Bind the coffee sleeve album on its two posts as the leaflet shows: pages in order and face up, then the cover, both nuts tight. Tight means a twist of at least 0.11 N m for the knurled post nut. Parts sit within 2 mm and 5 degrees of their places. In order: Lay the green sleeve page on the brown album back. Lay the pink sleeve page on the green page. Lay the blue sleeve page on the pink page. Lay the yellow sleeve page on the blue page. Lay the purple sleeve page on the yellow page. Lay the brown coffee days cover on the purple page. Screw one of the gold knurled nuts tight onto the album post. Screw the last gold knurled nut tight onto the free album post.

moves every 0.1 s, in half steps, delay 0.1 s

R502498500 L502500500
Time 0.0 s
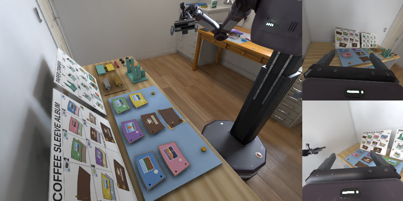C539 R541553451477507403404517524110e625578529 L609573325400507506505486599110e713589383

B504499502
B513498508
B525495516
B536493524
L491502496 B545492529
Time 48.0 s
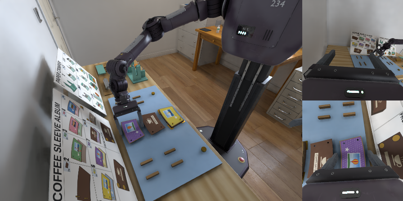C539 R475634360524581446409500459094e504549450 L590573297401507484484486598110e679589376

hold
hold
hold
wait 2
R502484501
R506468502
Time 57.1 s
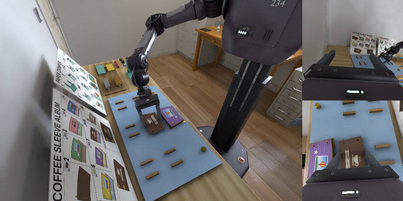C539 R499634371523583449409500459077e507549472 L590573297401507484484486598110e679588376

R514460508
R530456515
R554462526502500501500
R574476534504500502500
R584492538
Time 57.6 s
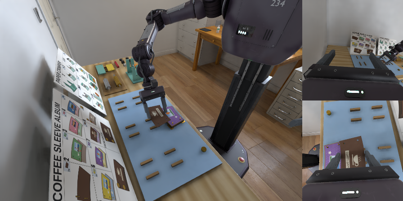C539 R510624376522584450409500459077e509544481 L590573297401507485484486598110e679588376

R579502534502498501500
R557514525
R533522514502500501500
R515522506
R505518504
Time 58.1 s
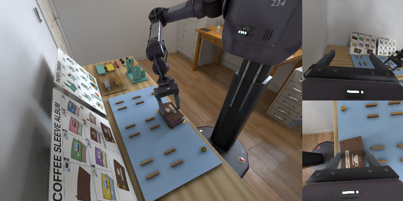C539 R523627382521585451409500459077e511543486 L590573297401507484484486598110e679588376

R501510503
hold
hold
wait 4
R503500499
R503502497
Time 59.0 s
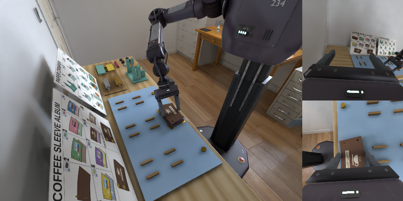C539 R523629382521585451409500459077e511544486 L590573297401507484484486598110e679588376

R503504499
R502506501
R502506501
R502506501
R501506503
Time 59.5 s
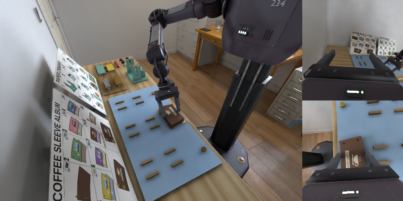C539 R523631381521585451409500459077e511545485 L590573297401507484484486598110e679588376

R501504503
R499502502
hold
R504500500
hold
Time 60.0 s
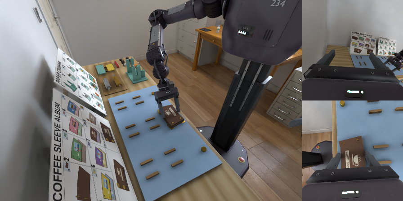C539 R523632382521585451409500459077e511546485 L590573297401507484484486598110e679588376

R504500502
R501500503
R500500500
hold
hold
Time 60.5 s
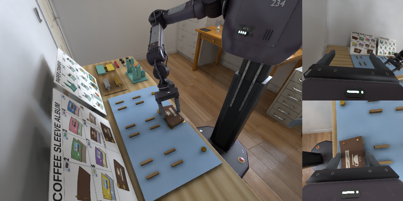C539 R523632381521585452409500459077e511546485 L590573297401507484484486598110e679588376

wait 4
R501500503
hold
hold
R502498501
R502498501500500500517
hold
hold
hold
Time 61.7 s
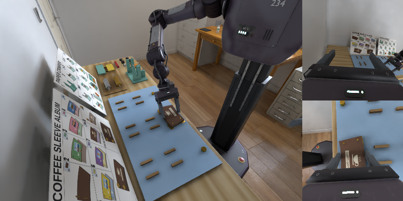C539 R523632382522585452409500459077e511546485 L590573297401507484484486598110e679588376

hold
hold
R502498501
R502488501
R503476499
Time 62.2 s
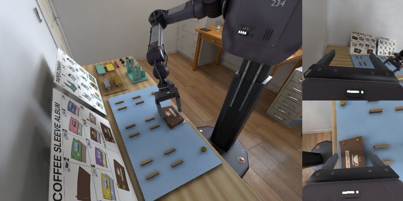C539 R523631382522585451409500459094e511545485 L590573297401507484484486598110e679588376

R504470495502498501500
R510470487506496502460
R522476468510494507460
R535486450516490509460
R544494434519486511500
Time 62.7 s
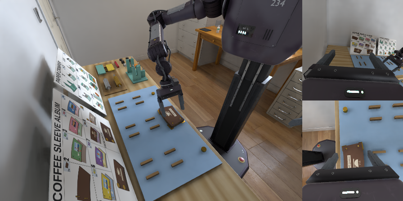C539 R527625375520589459411499454094e508547476 L590573297402507484483486598110e679588376

R547500427523484512500e475524361
R550502426523482512460e486514348
R550502426522482514468e500502343
R552500426521484516500e511476339
R550500426521484516500e522446335
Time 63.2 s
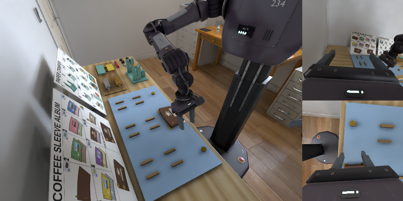C539 R540625354514597481419500441044e506549435 L590573297402507484483486598110e679588376

R547502427521482518500e540434338
R546502429519484517500e559434353
R539508441515486515500e570448380
R527514457510490511500e563470414
R516518479506494507500
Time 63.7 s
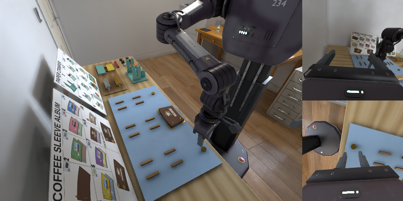C539 R551628336501600499428500430036e521534399 L590573297401507484484486598110e679588376

R505518493
R502512501
hold
hold
hold
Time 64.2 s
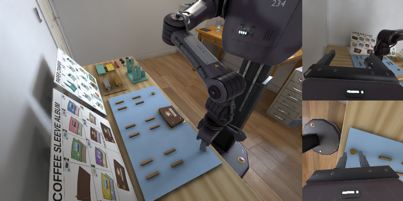C539 R552631335500600500429500430036e523535397 L590573297401507484484486598110e679588376

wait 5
R498498504
hold
hold
hold
R499510502
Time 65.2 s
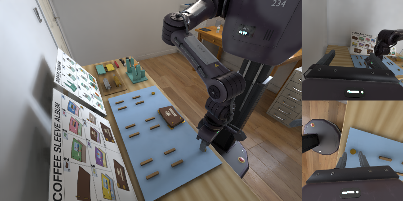C539 R552631335500600500429500430036e523535397 L590573297401507484484486598110e679588376

R497522501
R499526502
R499522502
hold
R501502503
